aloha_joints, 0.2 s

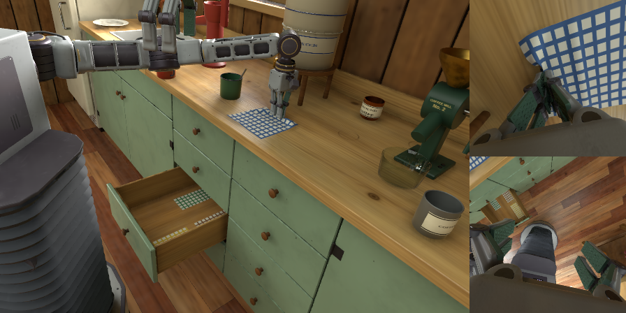R joints 151 7 -123 70 -28 97 -132, 508 12 1223, 0 0 -100, 0 -100 0, 112. L joints 85 40 -65 41 71 -101 -46, 729 500 902, 0 0 -100, -70 -71 0, 2. Torso joints 203. Camera 680 -538 1366, -7 84 -54, 99 13 8
[1.491, 0.690, -1.131, 0.713, 1.232, -1.766, -0.803, 0.02, 2.630, 0.122, -2.148, 1.217, -0.494, 1.702, -2.300, 1.00, 0.203]

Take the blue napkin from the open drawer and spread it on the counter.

[1.486, 0.693, -1.130, 0.720, 1.233, -1.765, -0.800, 0.04, 2.630, 0.122, -2.148, 1.217, -0.494, 1.702, -2.300, 1.00, 0.203]
